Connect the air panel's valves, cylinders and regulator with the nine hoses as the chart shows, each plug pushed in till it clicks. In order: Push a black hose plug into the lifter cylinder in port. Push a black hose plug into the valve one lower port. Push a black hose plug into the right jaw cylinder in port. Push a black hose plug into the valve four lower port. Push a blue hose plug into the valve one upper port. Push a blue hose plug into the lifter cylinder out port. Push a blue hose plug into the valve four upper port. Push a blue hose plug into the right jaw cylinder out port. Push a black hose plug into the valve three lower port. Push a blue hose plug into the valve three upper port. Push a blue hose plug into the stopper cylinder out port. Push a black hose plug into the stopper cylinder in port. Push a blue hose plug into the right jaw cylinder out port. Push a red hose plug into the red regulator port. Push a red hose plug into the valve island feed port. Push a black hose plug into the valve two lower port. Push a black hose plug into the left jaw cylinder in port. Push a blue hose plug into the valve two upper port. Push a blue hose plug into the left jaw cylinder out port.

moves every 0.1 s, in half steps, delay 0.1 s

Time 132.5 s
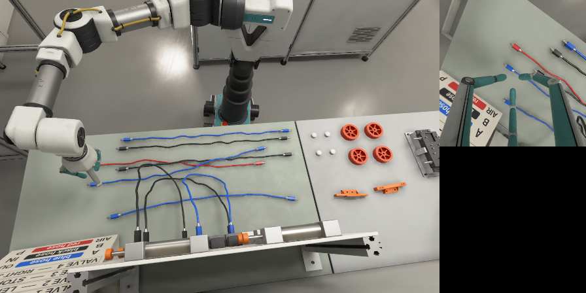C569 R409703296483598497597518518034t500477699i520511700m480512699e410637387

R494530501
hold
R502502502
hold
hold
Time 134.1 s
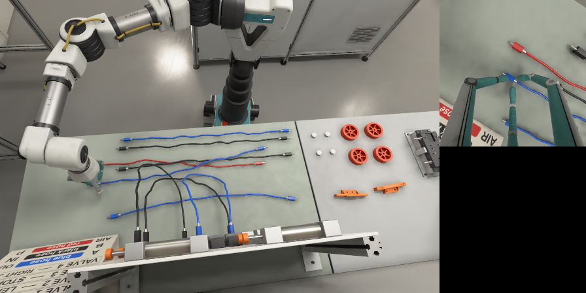C569 R405721295483599497597517516025t500481700i516509700m484509699e410643387

R502512502
R500508502
R496510501502498500500
R494510501
R492510501
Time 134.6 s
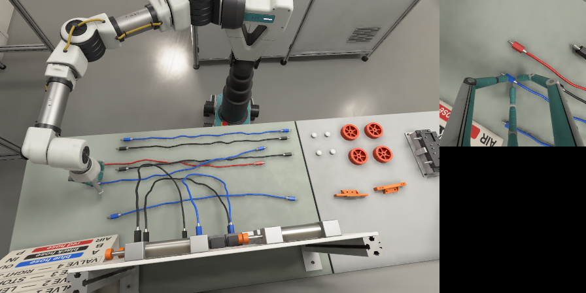C569 R405722295482598497597518517024t500483698i516509700m484509699e410644386

R494510501499500504500
R494512501499500508500t500497502
R498514502498500514500t500495502
R500514502498500516500t500494503
R500514502498500514500t500492503
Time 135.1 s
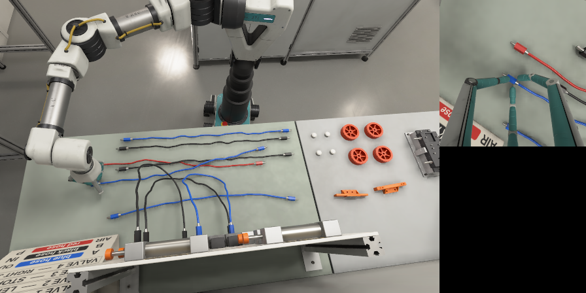C569 R404722295476597495596524517023t500484698i516509700m484509699e410643386

Rt500493503
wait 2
Rt500499501
hold
Rt500500501i499499500
R499508504499500508500t500501500i496497500m504498500
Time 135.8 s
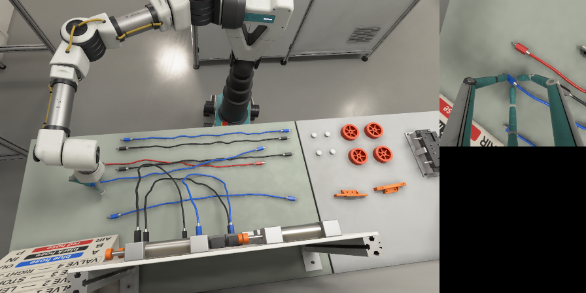C569 R403723294472596495594528517027t500479700i516509700m484509699e410643386

R499512504497500518500
R501514504496500528500i495498500m504498500
R502516502495500534500i495498500m504498500
R502518502495502536500i495498500
R501518504494502538500i500501500m504498500
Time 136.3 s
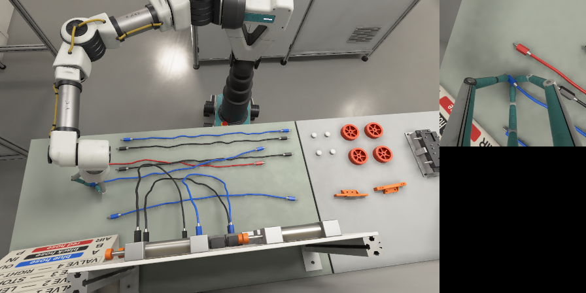C569 R403724294458590492589543516017t500481700i511505699m489506699e411643385

R501520504497502534500t500508497i491496497m508496497
R501520504498500530500t500511497i491497497m509497497
R501516504497500522500t500512496i489497497m510498497
Rt500512496i488497497m511498497
R499512504t500513496i487496496m512498496
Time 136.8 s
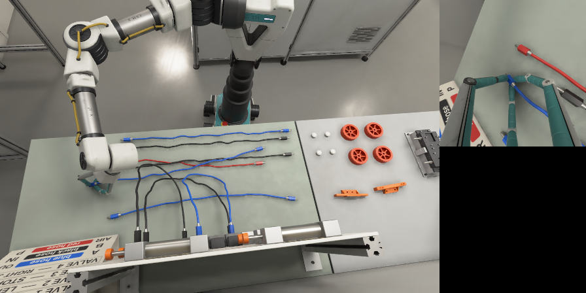C569 R403724294440580489579560513013t500481699i509503698m491503698e413644382

Rt500514496i486496496m513497496
R497506504i484495495m515496495
R497500504t500516495i483494494m516496495e500494500
R497490504t500517495i482494494m518495494
R497478504t500517494i480492493m519494493
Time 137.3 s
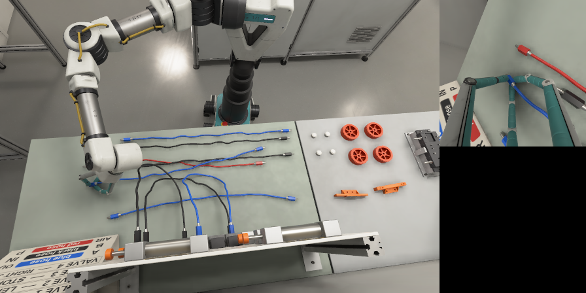C569 R402724294439579489578562513011t500484698i509504698m491504698e413643382

R499462504t500516494i479490491m521491491
R501446504i476486489m523487490
R504434503t500513496i474485488m524486489
R504432503t500515495i473485486m525486487
R504446503t500516495i472485486m527486487
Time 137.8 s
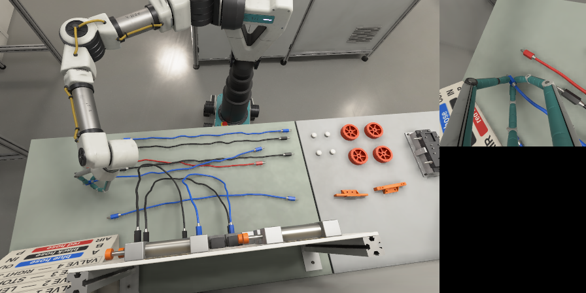C569 R402715294440579489578561514010t500486697i509504699m491505698e412639384

Rt500518494i471485485m528486486
Rt500518493i469484484m530486485
Rt500519493i468484483m531485484
Rt500520492i466483482m532484483
Rt500521492i465482481m533483482
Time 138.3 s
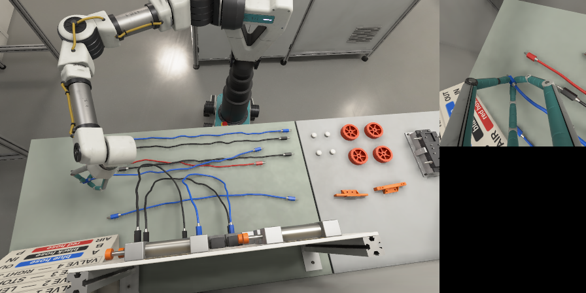C569 R402711295439579489578561513009t500487697i509505699m492505698e412638384

Ri464482480m535483481
R502496502t500522492i462481479m536482480
Rt500523491i461480478m537481479
Rt500524490i460480476m538481478
Rt500525490i459479475m540480477
Ri458479475m541480476
Rt500526489i456478473m542479474
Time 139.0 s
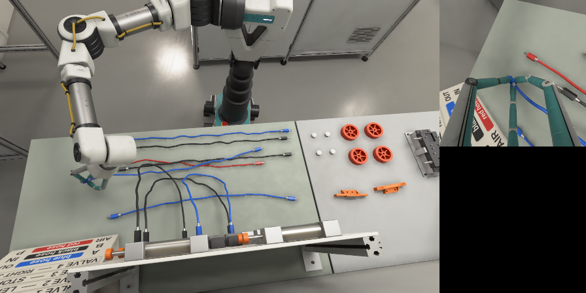C569 R402711295439579489578561513009t500488697i508505699m492506698e412638384

Rt500527489i455477472m543478474
Rt500528488i454477470m544478472
Ri453476469m545477471
Rt500529487i452476468m546477470
Rt500530487i450475467m547476469
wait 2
R504486503502492498500
R503474505503484496500
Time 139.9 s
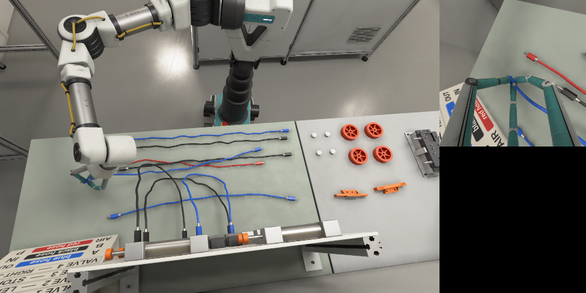C569 R402711295439579489578561514008t500488696i508505699m492506698e412638384

R503456505503472492500i450476466m548476468
R505444507505462491500
R505436509506454489500
R507430507506450489500
R509428509506450489500t500528488i449476466
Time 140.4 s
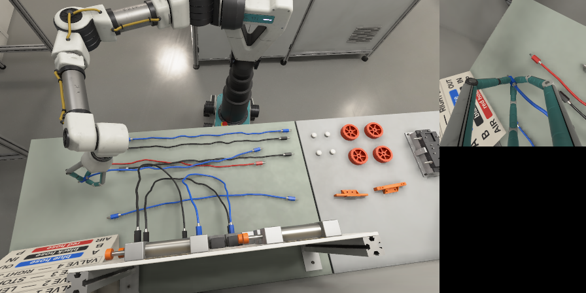C569 R403703295447583479576556533008t500489696i508505699m492506698e407636394

R513426510506450489500
R520424515506450489500
R529420521506450489500
R548414529505450491500
R567410536503452492500t500528489i449476465m549477468e490486543
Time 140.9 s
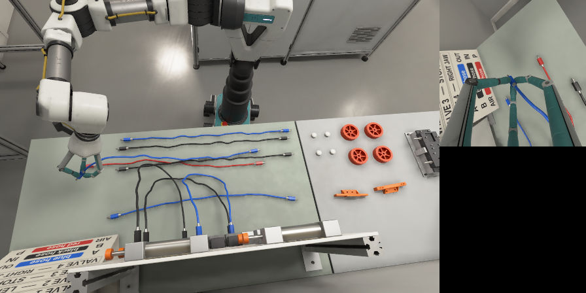C569 R407689296463587467564549560008t500488696i508506699m492506698e403635404

R588410545501456496500
R604412552498462498500
R613420557498468502500
R619424558498470502500
R621428556495470503500
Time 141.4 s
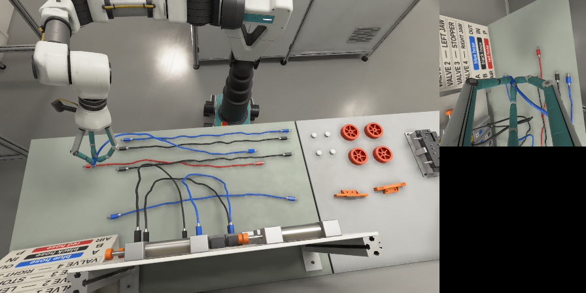C569 R426672305475588458545548575008t500489696i508506699m493506698e402632409

R626432553495468503500t500527490i449477466m549476467
R629440543491464503500
R634452534487462504500e505480493
R634478508481460505500t500526489i448476465m550476467
R628506483477462505500
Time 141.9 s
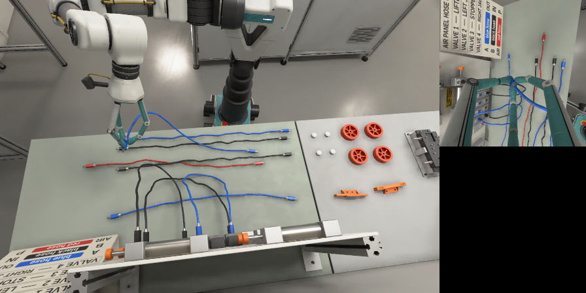C569 R452660313484584448525554580008t500489697i508506699m493506698e403627407

R610540452473466504500
R591566431469470502500i449477465
R573584416465474501500
R562592410465476501500
R557594405464476501500e503538478
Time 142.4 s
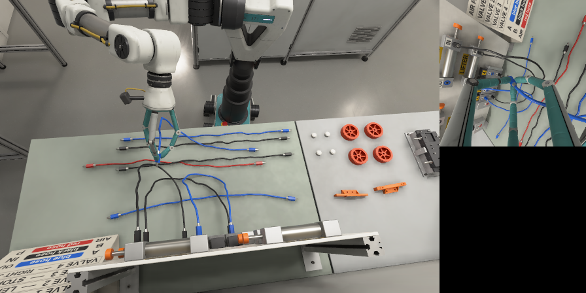C569 R472669300494572430507570571008t500488697i508506698m493506698e405631400

R553596405466476499500e506540475
R549596402466476499500e509540469
R547596400468478499500t500525490i448477465m550477466
R544592393472482500500
R538584392476484500500
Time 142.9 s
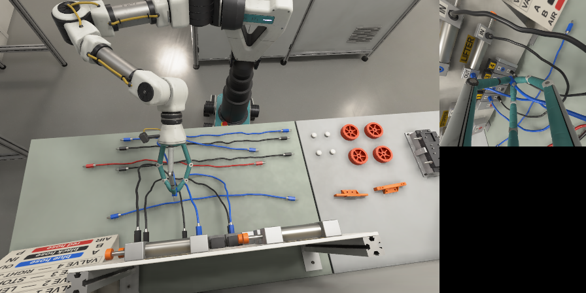C569 R483687279507554416497584554008t500488697i508506698m493506698e408638391

R528564405t500534483i454472469m544472470
R517544424
R507522453e519508470
hold
hold
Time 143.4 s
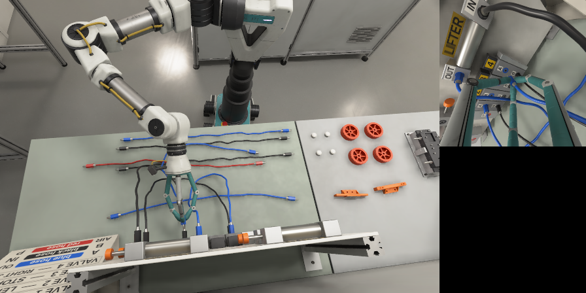C569 R488698262511547413494588547008t500489696i509505699m492506698e413642382

hold
hold
hold
hold
hold
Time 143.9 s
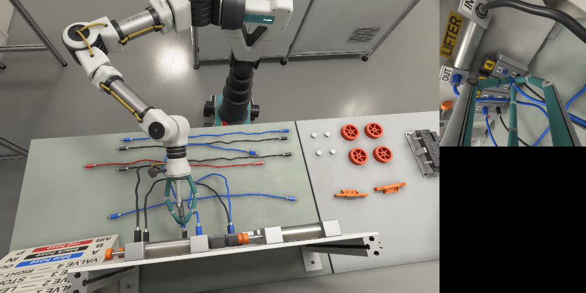C569 R488698262511547412494588547008t500489696i509505699m492506698e413642381

hold
hold
hold
R502498500498502500500
R503498496498504502500
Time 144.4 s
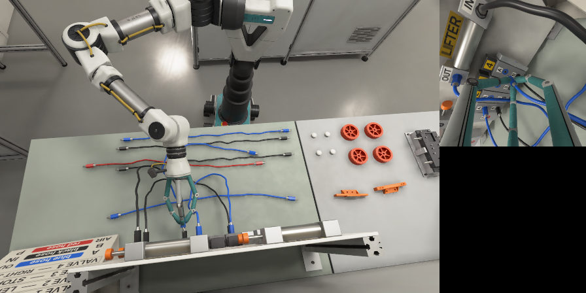C569 R488698262511547412494588547008t500489696i509505699m492506698e413642381

R505496491498506502500
R506496489498506502500
R504496486
R504496486498504500500
R504496486
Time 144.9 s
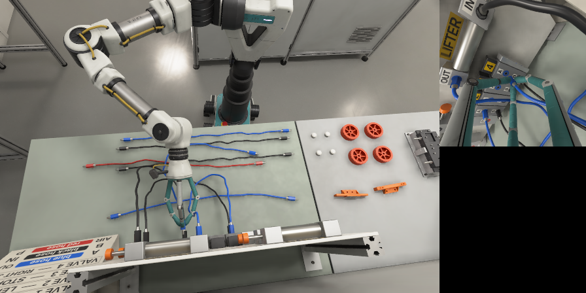C569 R488698259508546412495589546008t500489696i509505699m492506698e415643379

R506496487
R504496486
R504496486
R504496486
R504496486
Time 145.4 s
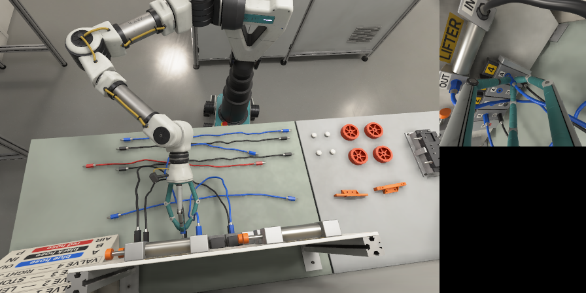C569 R488698256508546411496589545008t500489696i509505699m493506698e416643377

R504494484
R504494484
R505494481
R505494481
R505494481
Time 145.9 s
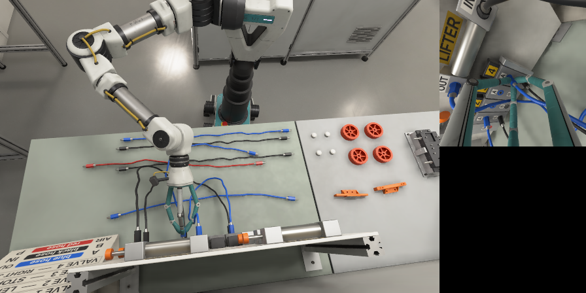C569 R489698254508546412496589546008t500490696i509506699m493507698e418643375

R504494476
R504494474
Rt500530486i452471469m544470471
hold
hold
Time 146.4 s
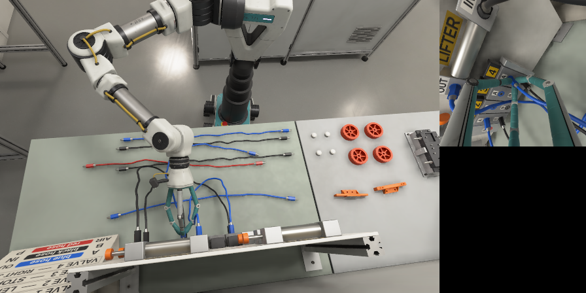C569 R489697253508546412496589546008t500493694i509507699m494510698e418643374

hold
R506494477
R506494475
hold
hold
R503496478
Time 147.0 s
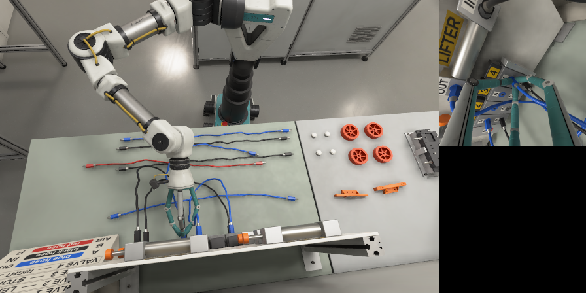C569 R489697252508546412496589546008t500493694i510506699m495511698e419643373

hold
hold
R501500490
R500502498
R499502506e490498513
R498502512
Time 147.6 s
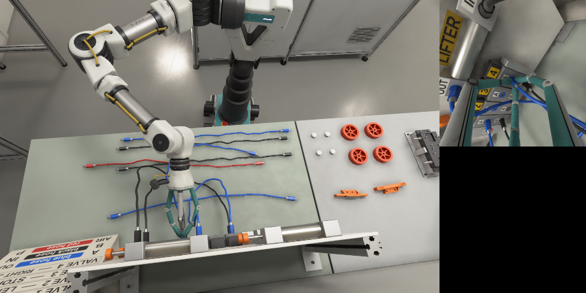C569 R489697252508546411496589546008t500492694i510505699m495510698e419644374

hold
hold
hold
hold
Rt500527488i455477472m538473475
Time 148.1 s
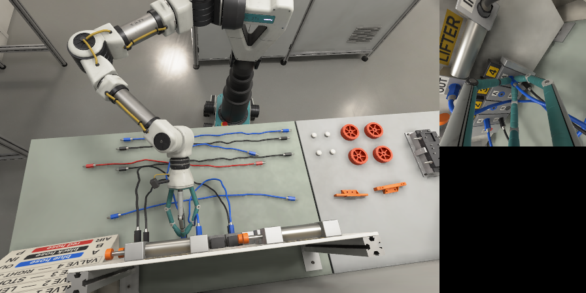C569 R489698253508545411496589545008t500491695i511504699m495508698e418643375

Rt500512496i475488487m519484489
Rt500493503i500503498m494498500
Rt500487504i509508500m485504502
Rt500486504i511510501m484505502
Rm487506501
Rt500497500i503502500m492503500
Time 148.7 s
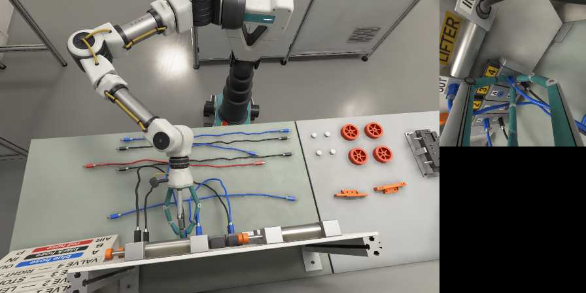C569 R488698253508546411496589545033t500478699i520512700m480511700e418643375

Rt500498500i500499500m496502500
R502492512i499499500
R499488534m501500501
R495468562m502500501
R489440585502498500500t500501500m503500500
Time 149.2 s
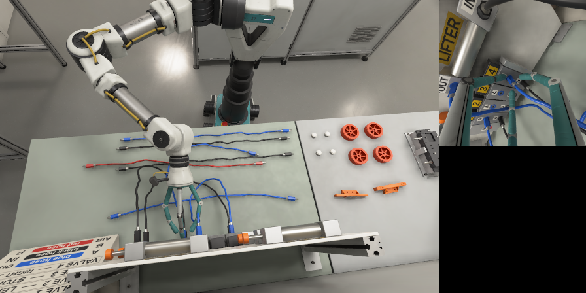C569 R488697256508546411496589545038t500476699i521512700m475513700e416643378

R482412592508492503500m503499499e452460580
R473388587516484504500m503498499e450446592
R471380575523474506500
R472380563529466506500
R483394558531462507500
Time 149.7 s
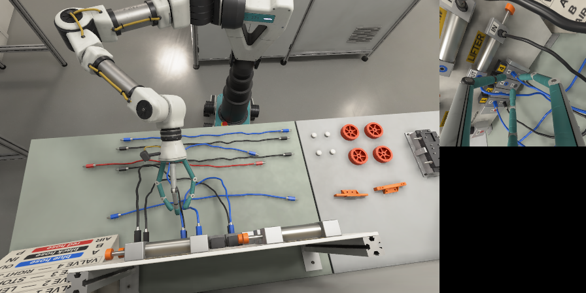C569 R484680273514553416489585552035t500477699i520512700m479512699e407634394

R501414559531458507500
R527442565529456508500
R552470572529456510500
R571492577527456512500
R587510582526456514500
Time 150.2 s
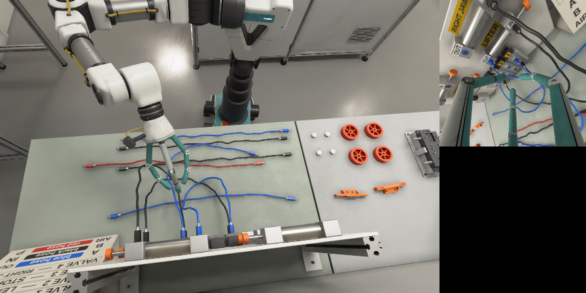C569 R487668286530570436468571563035t500477699i520512700m480512699e406631397

R597522583524456516500e519486464
R601530584524456518500e525484455
R605534584523456520500e532480446
R609536583523458522500e542478433
R613542582521458521500e549476428
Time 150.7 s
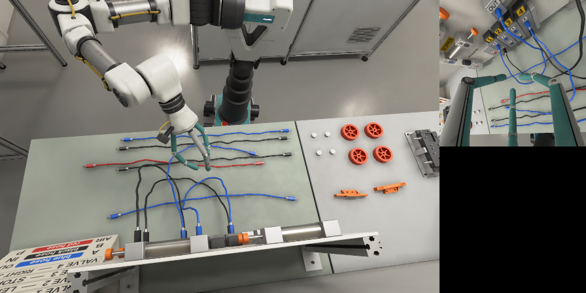C569 R507674304537583459442556560035t500477699i520512700m480512699e412626387

R614546580521458523500
R614554576519458525500
R615558572518458527500
R614562565516458527500
R614566563514458526500
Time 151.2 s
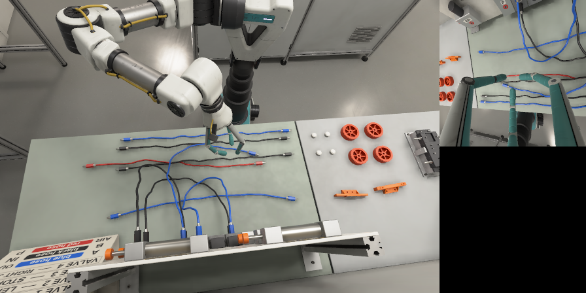C569 R529685320531593481419536546035t500477699i520512700m480512699e428621368

R609576559512460526500e613496410
R601590553511464524500e614506416
R581592542507472519500e595514435
R553582526
R526560514501492504500
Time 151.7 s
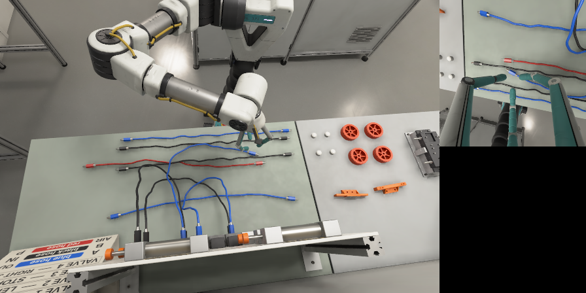C569 R547702331518598495405518526035t500477699i520512700m480512699e449622352

hold
R502514502
hold
hold
hold
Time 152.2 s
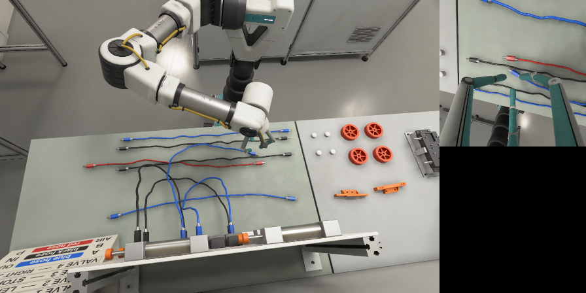C569 R549708332517598496404517524035t500477699i520512700m480512699e450624351

R496510501505502491500t500503500i497498500m502499500
R488522500509502479500t500504500i496497500m504498500
R480534499515502468500t500504499i495497498m505497499
R474540498518500462500t500515495i481489493m519489493
R474544498520502461500t500503499i496498499m503498499
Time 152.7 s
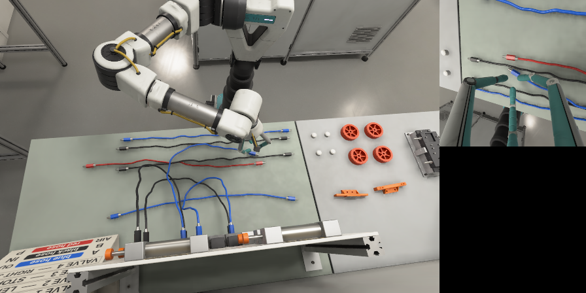C569 R547713333530595502408529526015t500485697i511506697m489507697e440634355

R474548498518502460500t500509498i489494497m511494497
R482550499512502472500t500492503i510506504m490506504
R490548499507500483500
R497534493
R500520488
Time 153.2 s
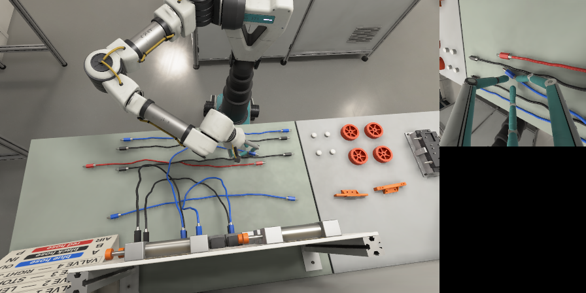C569 R545722332547588510415543530024t500482699i515509699m484509699e431648362

R498506484
R498498484
R499490490
R502482498500500502500i502501500
R507482507497500508500
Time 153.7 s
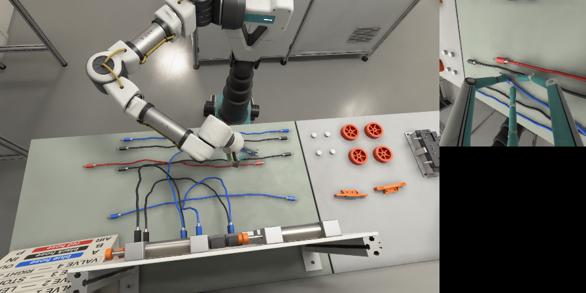C569 R544722329547587510415543530025t500481699i516509699m484510699e431648361

R511486510492500515500
R516494513488498525500e537452471
R517496511485498530500
R520496513483496534500
R518498513483496536500
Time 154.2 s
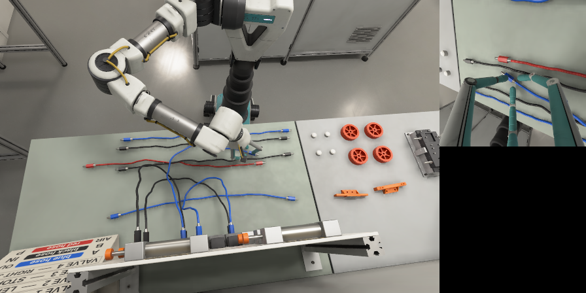C569 R546721331534594504409532526025t500481699i517510699m484510699e438639356

R517498511485496532500i499500500
R513498508488498527500
R509502505491498517500
R505508505
R502512502497500504500
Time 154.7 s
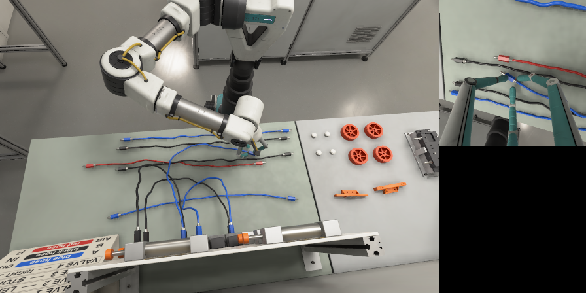C569 R547721332518598497404518522025t500481699i516510699m484510699e449632350

R502512502
R504508503
R506510501
R510510499t500499501
R510510499
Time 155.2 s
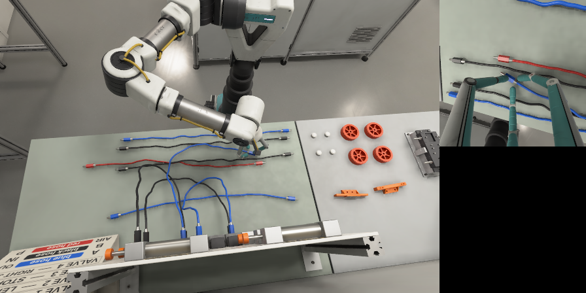C569 R548722332518598496404518522024t500483698i516510699m484510699e449633350

R510510499500500498500t500497502
R508512501499500494500t500495502
R504514501498500488500t500493503
R502516502496500483500t500491503
Rt500490504
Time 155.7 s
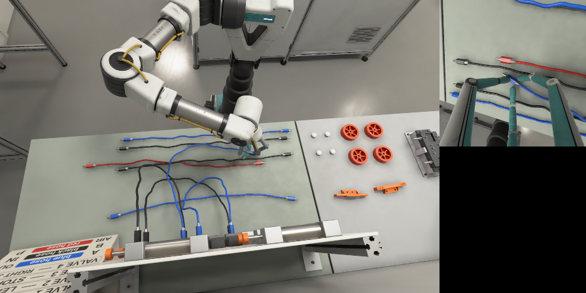C569 R549722331524597495406525522022t500486698i516510699m484510699e446635351

Rt500490504
R504508503500500498500
hold
Rt500498501
hold
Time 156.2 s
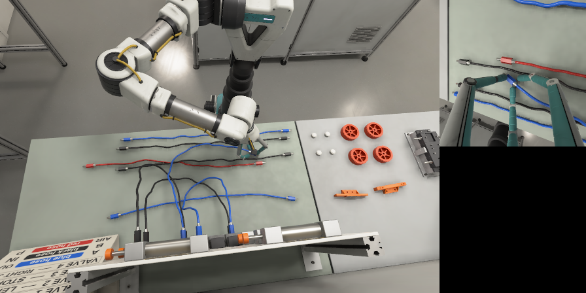C569 R549723331528596494407528522027t500479700i516510699m484510699e444636352

Rt500500501i499499500m501499500
R502510502497500491500t500502499i497498500m504498500
R500512502495500481500i497498500
R498514502494500471500i497498500m504498500
R497514504493500467500t500499500i497498500m504498500
R498516502493500465500i497498500m503498500e429550554
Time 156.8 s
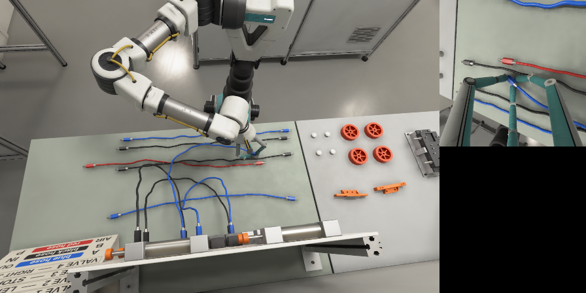C569 R549724331540591491411541521018t500481699i512506699m489506699e436641357

R497518504491500464500i497499501m499500501
R498518502493500467500t500507498i492497497m507497497
R497518504492500471500t500510497m509498497
R500514502495500479500t500511497i491499497m511498497
R500512502t500511497i490499498m511498497
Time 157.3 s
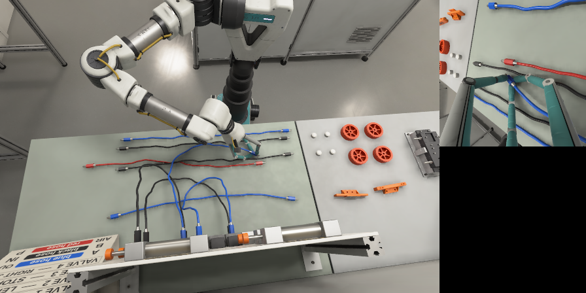C569 R550725331559580486422560518013t500481698i510502697m491502697e425650367

Rt500512497i489498497m512498497
Rt500513496i487497496m514497496
R504504501i486496496m515496496
R504498501t500514495i485496495m516496495
R502488502t500515495i483495494m518495494
R502476502t500516495i482494493m519493493
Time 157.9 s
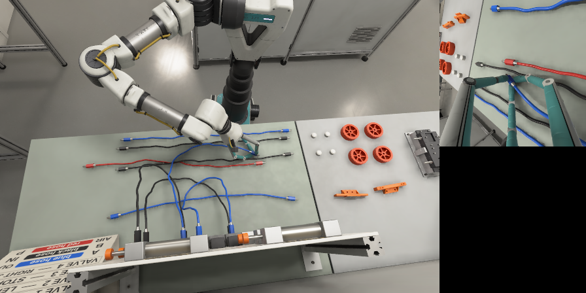C569 R550724331560579486424562518012t500483697i509503697m491503698e424650368

R502460502i480491492m521491491
R502444502i478488490m523488489
R502436502t500512496i477487489m525487488
R502434502t500514495i475487488m526487487
R502450502t500515495i473487488m527486487
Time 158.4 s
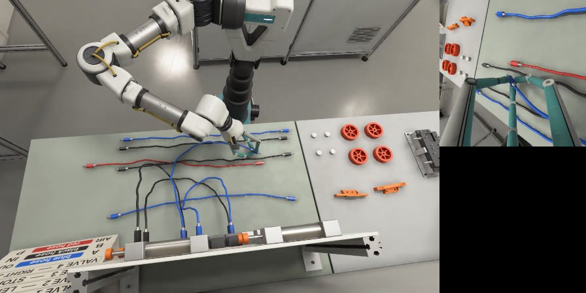C569 R550716331560579486423562518010t500486697i509504698m492505698e423646369

R502470502t500516495i472486487m528486486
Rt500517494i471486486m530485485
Ri470485485m531485484
Rt500518493i468484484m532484483
Rt500519493i467484483m534483482
